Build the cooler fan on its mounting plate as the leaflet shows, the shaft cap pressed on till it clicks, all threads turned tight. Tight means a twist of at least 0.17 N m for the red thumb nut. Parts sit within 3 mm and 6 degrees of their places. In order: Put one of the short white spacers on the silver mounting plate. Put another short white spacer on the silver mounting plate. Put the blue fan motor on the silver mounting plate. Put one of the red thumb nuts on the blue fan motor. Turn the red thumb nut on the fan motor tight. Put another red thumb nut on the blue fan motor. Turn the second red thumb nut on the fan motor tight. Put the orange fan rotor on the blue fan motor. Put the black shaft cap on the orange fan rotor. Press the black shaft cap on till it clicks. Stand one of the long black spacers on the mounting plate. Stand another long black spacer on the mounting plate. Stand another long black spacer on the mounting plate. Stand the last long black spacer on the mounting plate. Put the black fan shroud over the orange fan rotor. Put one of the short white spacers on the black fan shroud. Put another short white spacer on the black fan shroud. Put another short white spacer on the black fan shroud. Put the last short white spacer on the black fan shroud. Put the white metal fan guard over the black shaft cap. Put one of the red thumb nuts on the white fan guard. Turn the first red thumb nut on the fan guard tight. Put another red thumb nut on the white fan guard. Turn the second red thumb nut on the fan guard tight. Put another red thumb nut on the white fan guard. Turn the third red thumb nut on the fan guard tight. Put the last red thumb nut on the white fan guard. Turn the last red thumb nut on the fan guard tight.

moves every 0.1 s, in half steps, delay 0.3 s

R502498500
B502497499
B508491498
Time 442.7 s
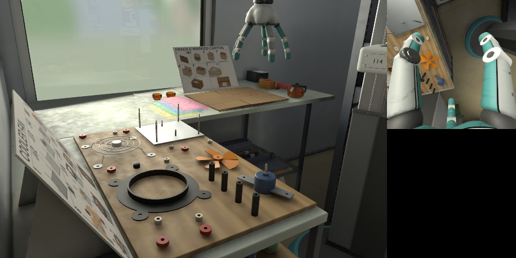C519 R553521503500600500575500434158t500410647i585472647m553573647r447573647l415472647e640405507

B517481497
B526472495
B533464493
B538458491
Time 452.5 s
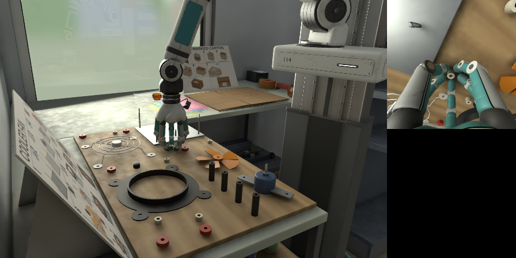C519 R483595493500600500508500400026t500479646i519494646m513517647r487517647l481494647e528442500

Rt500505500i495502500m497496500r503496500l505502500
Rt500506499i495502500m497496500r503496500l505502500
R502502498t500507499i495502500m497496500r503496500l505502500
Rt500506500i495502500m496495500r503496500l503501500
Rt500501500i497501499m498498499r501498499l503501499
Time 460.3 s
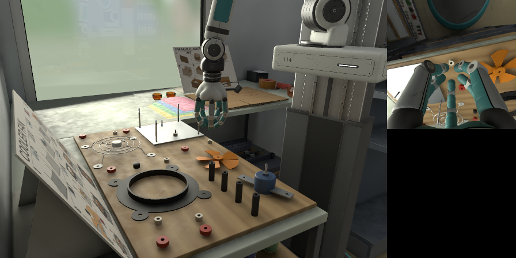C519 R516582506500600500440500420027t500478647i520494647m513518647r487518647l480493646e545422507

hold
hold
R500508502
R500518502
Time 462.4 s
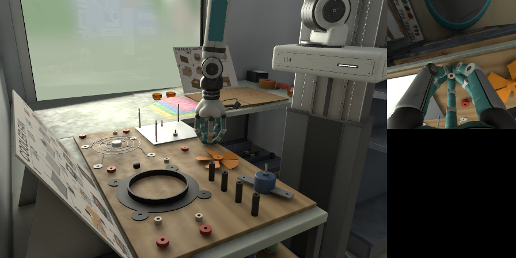C519 R516595506500600499440500420016t500485647i515495647m509513647r490514647l484495647e534432507

Rt500506496i493502495m495493495r505493495l507502496
Rt500509494i489504492m492489492r508489491l511503492
Rt500510494i488504492m491488491r509488491l513503492
Ri488504493m492489492r509489492l512503493
Rt500509495
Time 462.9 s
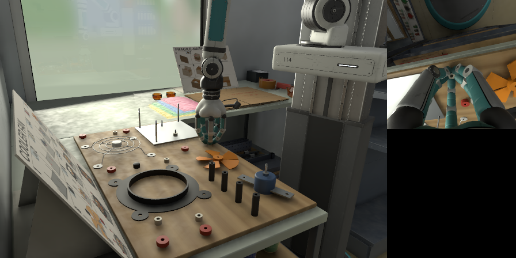C519 R516595506500600499440500420012t500488647i513496647m508511647r491512648l486496647e534432507

hold
hold
R502486500
R500468500
R500440502
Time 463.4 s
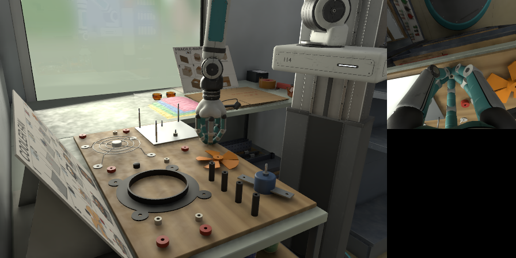C519 R516595506500600499440500420010t500488647i512496646m508511647r491511647l487496646e534433507

R497418506
R485408518
R466414533500502500500
R441440551
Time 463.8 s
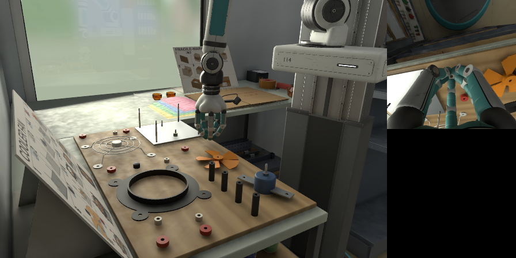C519 R516586506500600499440500420010t500488647i512496646m508511647r491511647l487496646e543423508

R425470565500504500500
R418496572
R415506574502502500500
R418510572502502500500
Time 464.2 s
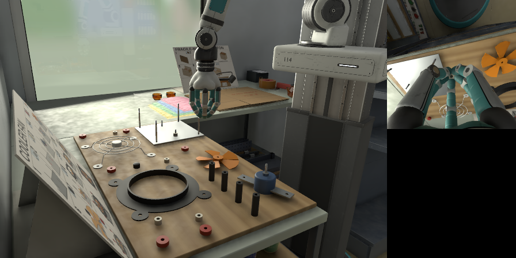C519 R506571515500600499439499421010t500488647i512496646m508511647r491511647l487496646e550417514

R418510572500504500500
R420514572
R422518571502504502500r509491493l512502494
R434532558
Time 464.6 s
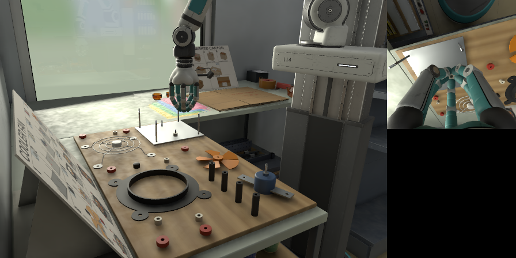C519 R488573530500600500437500422010t500488647i512496646m508511647r491511647l487496646e541426522

R448542544
R472542524
R492532509
R502520500
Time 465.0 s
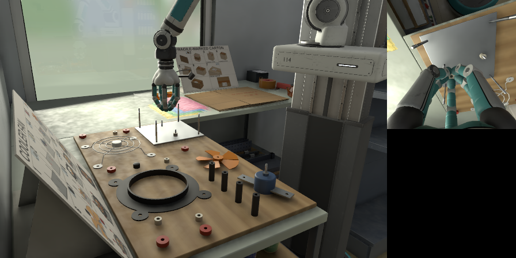C519 R472578543500600500436500424010t500488647i512496646m508511647r492511647l487496646e533437528

R502512498
R502506498
hold
hold
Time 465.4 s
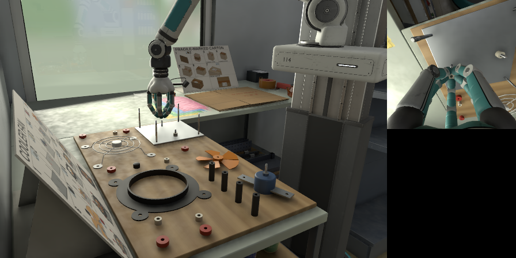C519 R470585546500600500436500424010t500488647i512496646m508511647r492511647l487496646e530442530

hold
hold
R502504500
R502508500
R502510498i489505494l512503493
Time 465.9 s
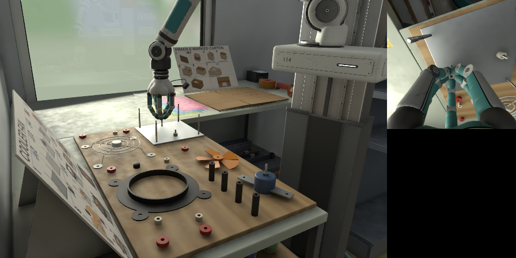C519 R470586546500600500436500424010t500488647i512496646m508511647r492511647l487496646e530442529

R502508498
hold
R502504498
hold
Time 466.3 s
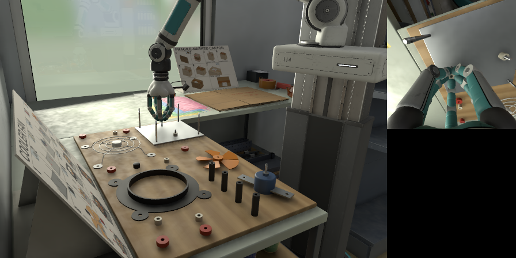C519 R470587546500600500436500424010t500488647i512496646m508511647r492511647l487496646e529443530

R502498500
R502498500
R502504500
R502512498
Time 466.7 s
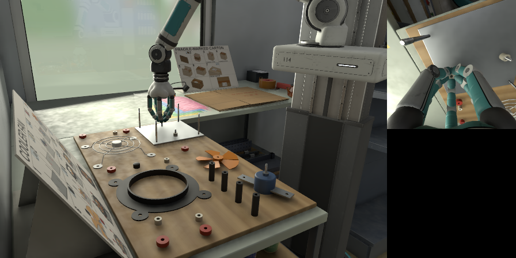C519 R470588546500600500436500424010t500488647i513496647m508511647r492511647l487496646e529444530

R502518498
R502520498
R502516498
R502510498t500507496i491504495m493492494r507493495l509502495
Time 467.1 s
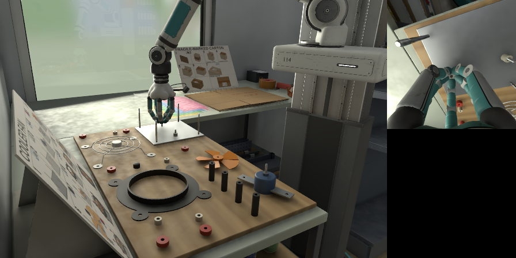C519 R470590546500600500436500424010t500488647i513496647m508511647r492511647l487496646e528445530

Rt500502499i497501499m498497499r502498499l503501499
Rt500499500i501500500m500501500r500501500l499500500
hold
R502500500m501501499r500501499
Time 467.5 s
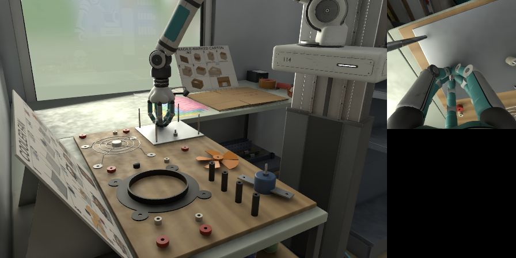C519 R470593546500600500436500424011t500488647i513496647m508511647r492512647l487496647e527447530

Rt500499500i501500500m501501500r499501500l499500500
Rt500497500i503499500m502503500r498502500l497499500
Rt500492500i507498500m504505500r496505500l493497500
Rt500491500i508497500m503505500r496506500l494498500
Rt500491500i505498500r497504500l497499500
Ri502499500
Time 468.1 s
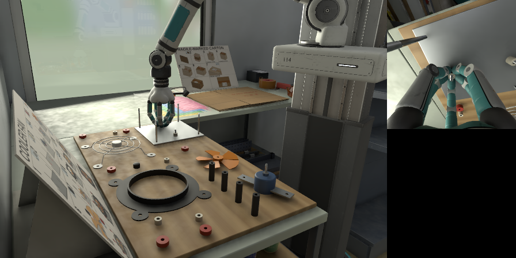C519 R470593546500600500436500424016t500485647i515495647m510513647r490514647l484495647e527448530

hold
Rt500500499i499500500m499499500r501499500l501500500
Rt500505498i494502497m496495497r504495497l506502497
Rt500508497i490503495m494491495r506491495l510503495
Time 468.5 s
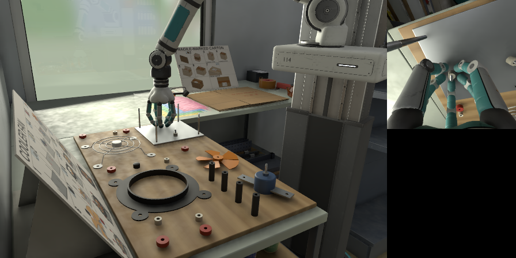C519 R470593546500600500436500424029t500476646i521493646m512517647r487518647l480494646e527448530

Rt500509497i489504494m493491494r507491494l511503494
Rt500505498i493502496m496494496r504494496l507502496
Rt500503499i495502498r503496498
Rm497496498
Rt500501500
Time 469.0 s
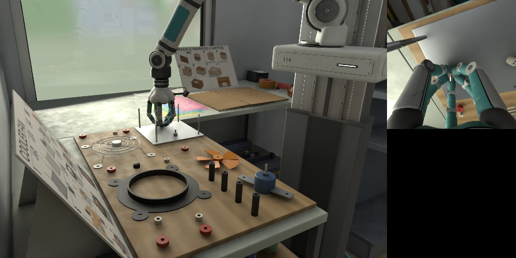C519 R470594546500600500436500424013t500484643i513495643m508511643r492511643l487496643e527448530

Ri496502498m498497498r502498498l504502498
Rt500499501i498501499m499498499r501499499l502501499
Rt500497501i500501500m500501500r500501500l500501500
R502496500t500496502i502500501m501502501r498503502l498500501
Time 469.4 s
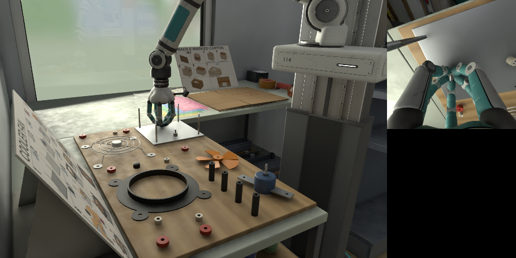C519 R470594546500600500436500424012t500484643i513495643m508511643r492511643l487495643e527448530

R502486500t500496501i503499501m502502501r498503502l497499501
R505472497500502500500t500495502i509497503m506508503r495507503l491497503
R510452487500504500500t500493502i511496503m507509503r494508503l489496503
R519438473500506500500t500491501i512496502m508510502r493509502l488496502
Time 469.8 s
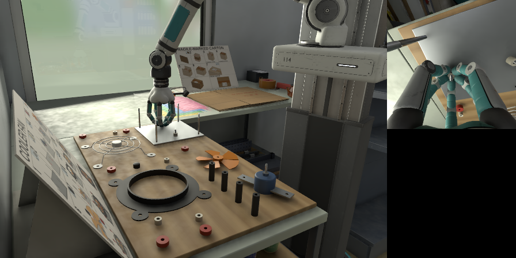C519 R470593546500600500436500424017t500481645i515495644m509512644r491513644l486495644e527447530

R537444447500512500500t500489501i511497501m507510501r493509501l489496501
R553460423500518500500t500489500i511497500m507510500r493510500l489496500
R561476410500520500500t500489500i511496500m507510500r493510500l489496500
R561484409498522500500t500492500
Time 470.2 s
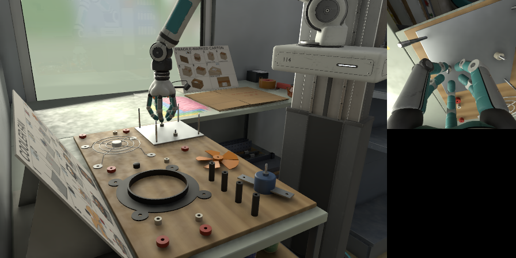C519 R472583542500600500433500426038t500472647i526491647m516522647r484522647l474492647e533437526

R562490407498522498500l495499500
R564490407500522498500
R564490407500522500500
R563490409498522500500
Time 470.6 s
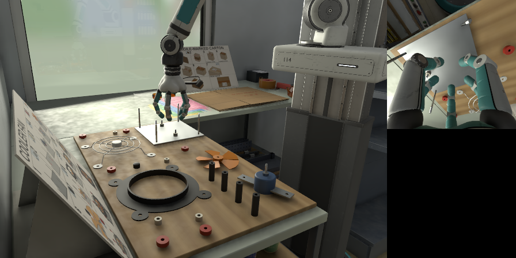C519 R485578523499600500422500437063t500460647i537488647m523532647r477532647l463488647e538428516

R563492409498522500500
R561492409498522500500
R561490409498522500500
R563490409498522500500
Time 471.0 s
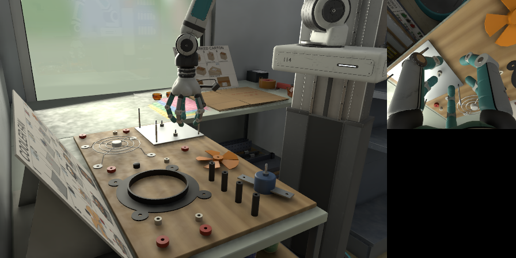C519 R498577503500600500413500451065t500459647i539487647m524533647r476533647l461488647e544422504

R561490409500522500500
R561490409500522500500
R561490409498520500500
R561492409498522500500
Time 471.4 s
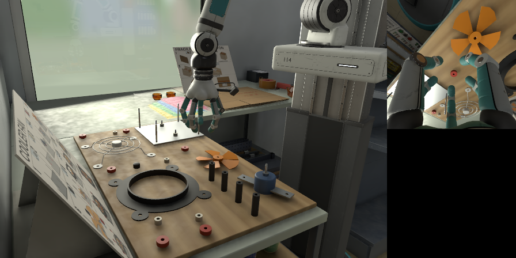C519 R511575483499600500406500466065t500459647i539487647m524533647r476533647l461488647e551418493

R561490409498522500500
R561490409498522498500
R561490409498522498500
R559492408498522500500
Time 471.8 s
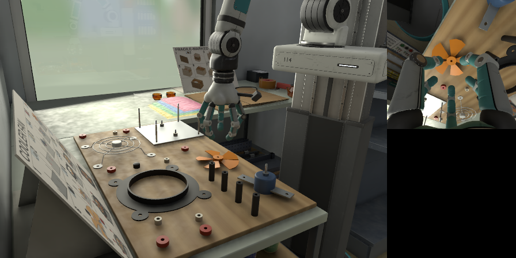C519 R524573463499600501402499481066t500459647i539487647m524533647r476533647l461488647e559416482

R561492410498522500500
R559494412498522500500
R548498425498518500500
R537504443498514498500
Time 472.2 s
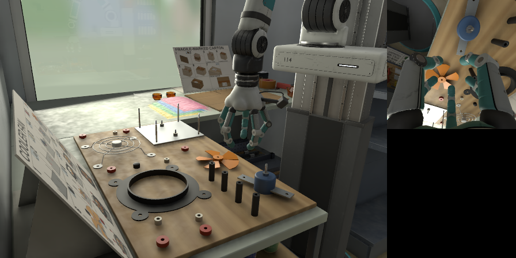C519 R538572443499600501400499497066t500459647i539487647m524533647r476533647l461488647e568416472

R521512469498508498500
R506516491
R498510502
hold
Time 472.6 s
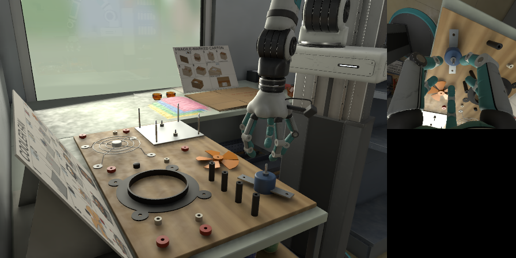C519 R547572430499600501400499509066t500459647i539487647m524533647r476533647l461488647e573417466

R500500502
hold
hold
hold
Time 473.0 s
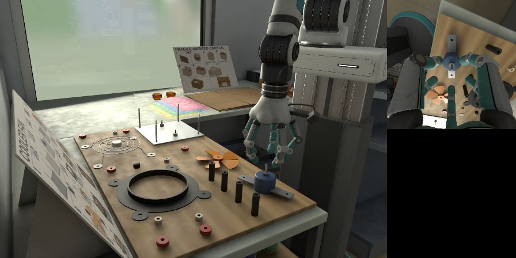C519 R548574428500600500401500510066t500459647i539487647m524533647r476533647l461488647e572419464

hold
hold
R499498504
R499498506
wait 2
R500498502
